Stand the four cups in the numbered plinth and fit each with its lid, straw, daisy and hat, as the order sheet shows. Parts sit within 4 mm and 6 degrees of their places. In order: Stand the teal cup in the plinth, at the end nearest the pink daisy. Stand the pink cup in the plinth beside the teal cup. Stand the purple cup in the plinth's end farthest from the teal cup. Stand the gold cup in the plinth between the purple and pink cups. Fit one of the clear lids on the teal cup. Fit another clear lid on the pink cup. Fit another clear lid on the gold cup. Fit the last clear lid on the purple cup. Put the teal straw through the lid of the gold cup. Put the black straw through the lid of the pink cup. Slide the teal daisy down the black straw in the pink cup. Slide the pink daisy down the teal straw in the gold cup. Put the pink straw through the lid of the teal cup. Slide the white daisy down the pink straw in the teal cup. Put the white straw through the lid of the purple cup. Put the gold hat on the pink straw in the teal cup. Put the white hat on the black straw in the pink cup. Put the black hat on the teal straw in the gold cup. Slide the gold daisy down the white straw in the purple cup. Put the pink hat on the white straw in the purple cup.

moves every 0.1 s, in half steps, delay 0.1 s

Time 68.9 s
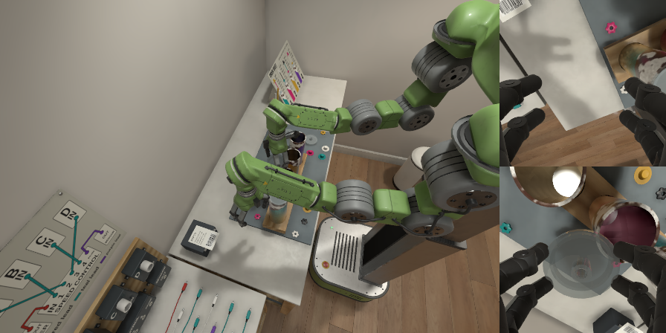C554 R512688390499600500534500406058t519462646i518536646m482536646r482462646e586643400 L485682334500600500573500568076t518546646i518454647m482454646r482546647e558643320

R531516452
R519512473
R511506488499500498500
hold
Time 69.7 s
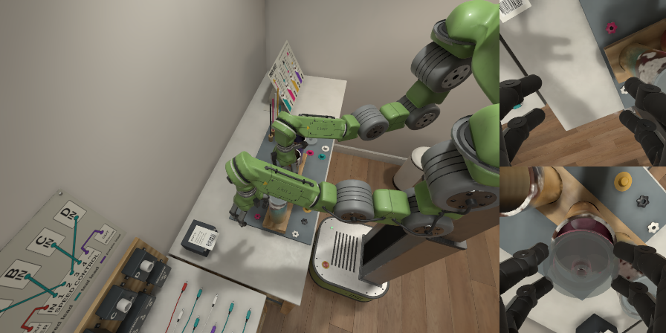C554 R518691381500600500537500407058t519462646i518536646m482536646r482462646e592646397 L485682334500600500573500568076t518546646i518454647m482454646r482546647e558643320

R516508503
R511512503e509502503 Le498502501
R507520502
R504526501
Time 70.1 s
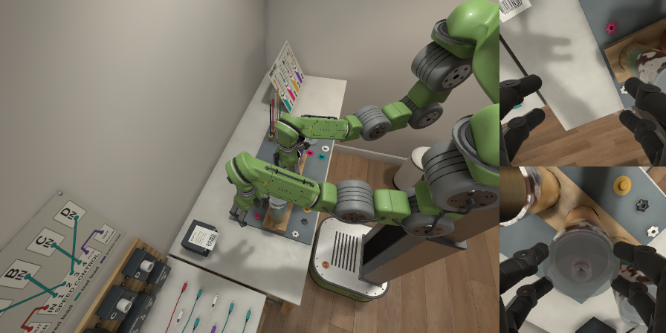C554 R520694381500600500537500407058t519462646i518536646m482536646r482462646e594647397 L485682334500600500573500568076t518546646i518454647m482454646r482546647e558643320

R503528501
R503526501
R504530501
R504536501
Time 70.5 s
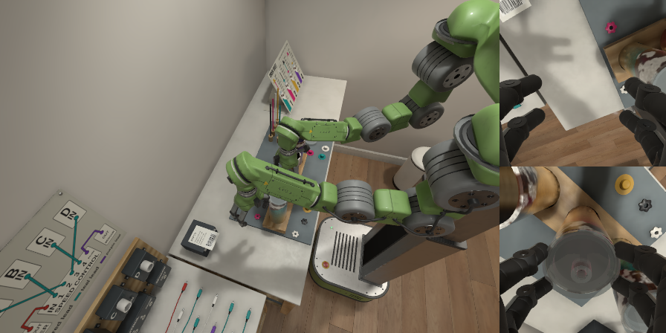C554 R520697381499600500536500407058t519462646i518536646m482535646r482462646e594649397 L485682334500600500573500568076t518546646i518454647m482454646r482546647e557643320

R503538503
R503540503
hold
R503536503
R503526503
R503514503
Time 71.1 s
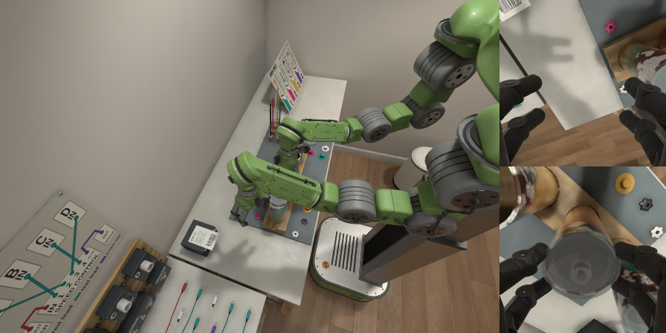C554 R520698381498600500536500407058t519462646i518535645m482535646r482462646e594650397 L486682334499600500573501568076t518546646i518454647m482454646r482546647e557643320

R503504503
R503500503
R503498501
hold
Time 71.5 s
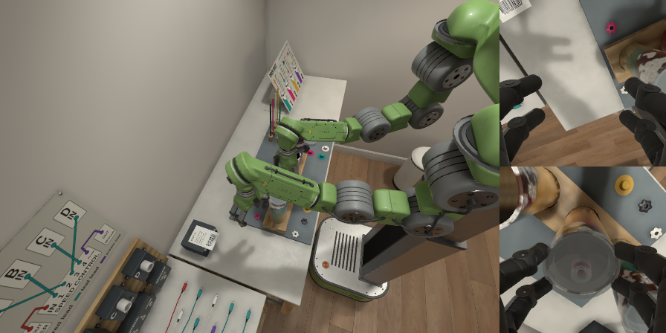C554 R520697381500600500537500407058t519462646i518536646m482535646r482462646e594649397 L484682334500600500573500568076t518546646i518454647m482454646r482546647e557643320

hold
hold
Rt500513498i500481496m500481496r500520496
Rt500504499i500493499m500493499r500507499
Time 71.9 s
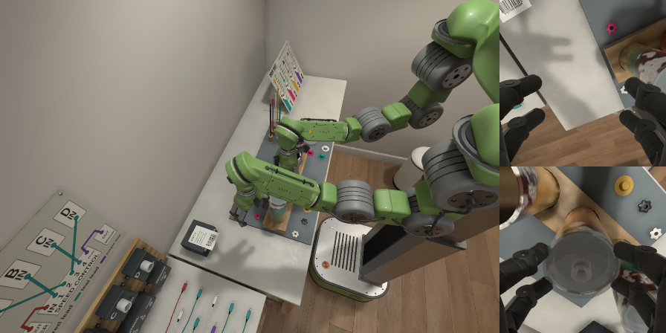C554 R520697381500600500537500407058t519462646i518536646m482535646r482462646e594649397 L485682334500600500573500568076t518546646i518454647m482454646r482546647e557643320

Rt500499500i500501500m500501500r500499500
Rt500499500i500501500m500501500r500499500
Rt500498500i500501500m500501500r500499500
Rt500498500i500502500m500502500r500498500
Rt499494500i500507500m500507500r500495500
Rt499490500i500514500m500514500r500489500
R503498501t499487500i500516500m500516500r500486500
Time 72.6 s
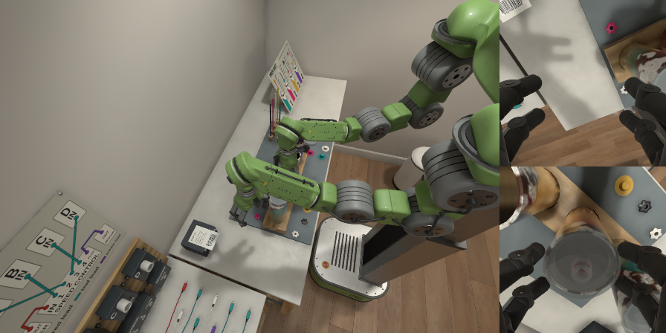C554 R520697381500600500537500407069t519456646i518542646m482541646r482457646e594649397 L485682334500600500573500568076t518546646i518454647m482454646r482546647e557643320

Ri500511500m500511500r500490500
hold
hold
hold
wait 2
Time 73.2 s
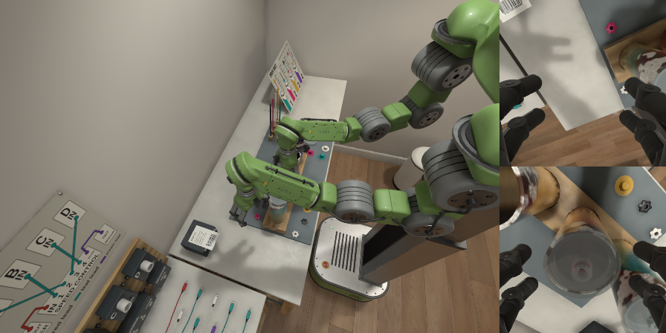C554 R520697381500600500537500407094t518445646i518555646m482555646r482445646e594649397 L485682334500600500573500568076t518546646i518454647m482454646r482546647e557643320

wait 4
R503498501
R503496501
R503486501
R505476503
R507464517
R514456536500498500500
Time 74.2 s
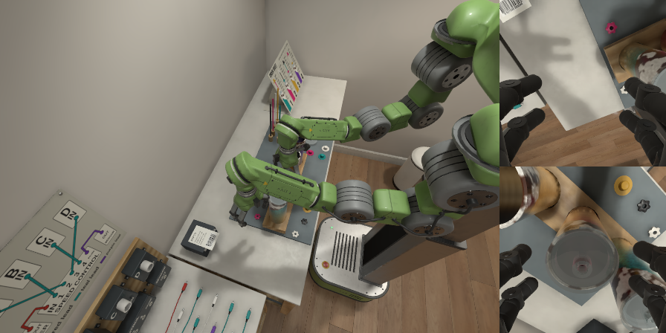C554 R520694382500600500537500407094t518445646i518555646m482555646r482445646e594647397 L485682334500600500573500568076t518546646i518454647m482454646r482546647e557643320

R518452563
R521456586499496498500e511490528
R518464601e506500532
R514476609500496500500e502500533
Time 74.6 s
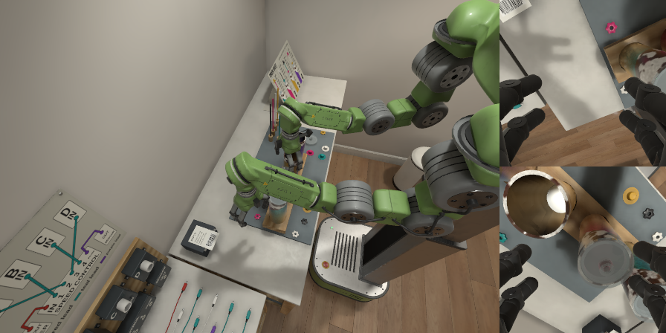C554 R523685393500600499538500408094t518445646i518555646m482555646r482445646e597644401 L485682334500600500573500568076t518546646i518454647m482454646r482546647e557643320

R511486614502496499500e503498535
R513496613
R519504612502498499500
R527508609502496499500e509506533
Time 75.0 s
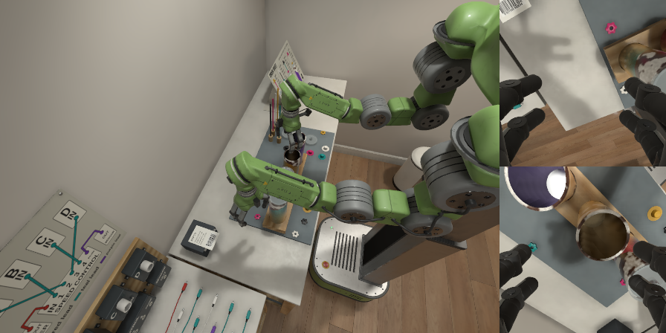C554 R525682419500600499540499408094t518445646i518555646m482555646r482445646e599644410 L485682334500600500573500568076t518546646i518454647m482454646r482546647e557643320

R534512607e512510532
R538512605502498499500e514508529
R544516604502498499500e514510529 Le496498501
R545524601502498499500e514514529 Le498496501
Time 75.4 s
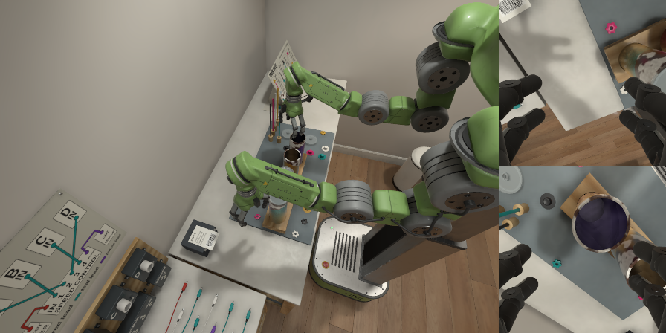C554 R531684438500600499542499409094t518445646i518555646m482555646r482445646e601645415 L485682334500600500573500568076t518546646i518454647m482454646r482546647e557643320

R544534597502498499500
R538542593502498499500
R532558586502498499500e503522528 Le498498501
R524570581
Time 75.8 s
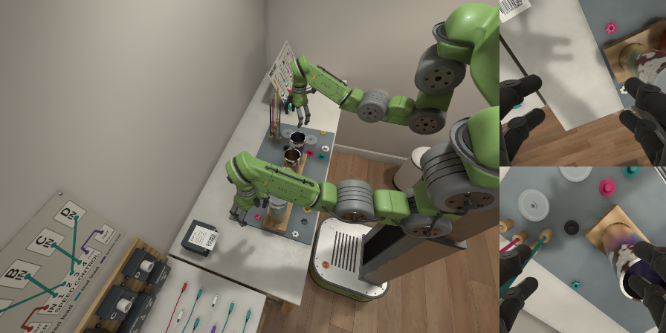C554 R540693461501600499544499410094t518445646i518555646m482555646r482445646e603650423 L485682334500600500573500568076t518546646i518454647m482454646r482546647e558643320

R513580572503498501500
R504588564
R494594554
R490598547503498501500
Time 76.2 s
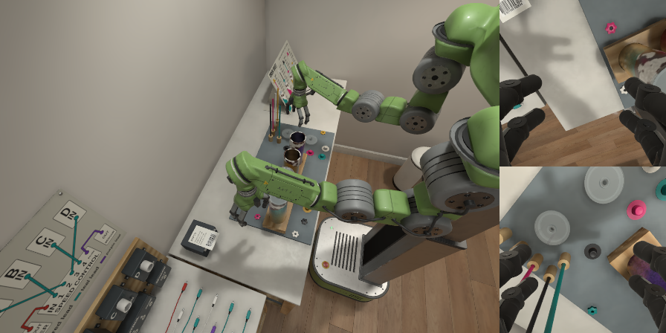C554 R543708475501600499545499411094t518445646i518555646m482555646r482445646e602655428 L485682334500600500573500568076t518546646i518454647m482454646r482546647e558643320

R483600539
R479600532
R478586524
R480572517
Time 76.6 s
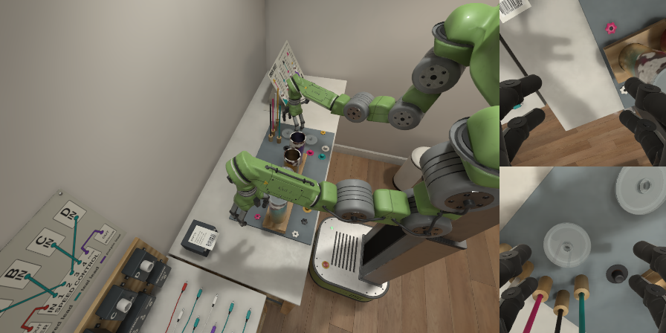C554 R539731485501600499546498411094t518445646i518555646m482555646r482445646e596662435 L485682334500600500573500568076t518546646i518454647m482454646r482546647e558643320

R485550511
R491530505
R496512499
R499504496501500502500
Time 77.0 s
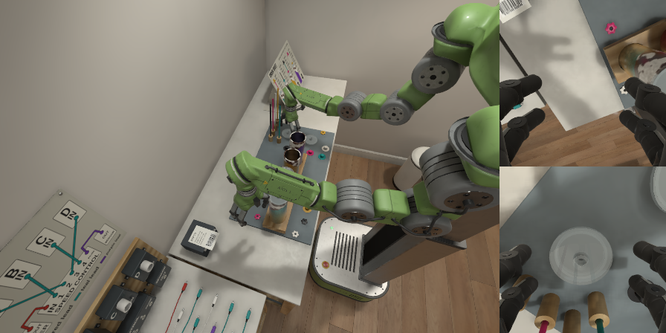C554 R536741487501600499546499411094t518445646i518555646m482555646r482445646e593662438 L485682335500600500573500568076t518546646i518454647m482454646r482546647e558643320

R499498498
hold
R500500500t500507500i500496500m500496500r500504500
R499516498t500513500i500490500m500491500r500510500
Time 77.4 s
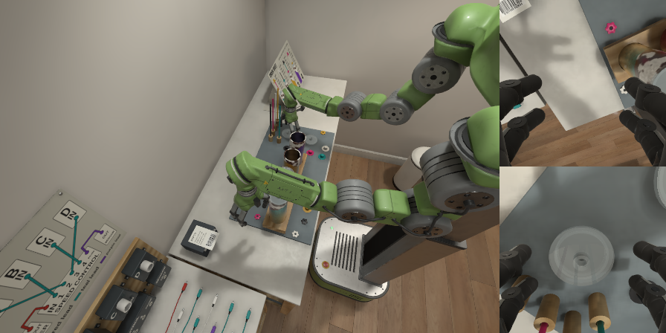C554 R536741487500600500546499411094t518445646i518555646m482555646r482445646e593662438 L485682334500600500573500568076t518546646i518454647m482454646r482546647e558643320

R497530499t500514500i500487500m500487500r500513500
R499528498t500508500i500487500m500487500r500513500
R499516498i500487500m500487500r500513500
R501506497t500502500i500495500m500494500r500505500
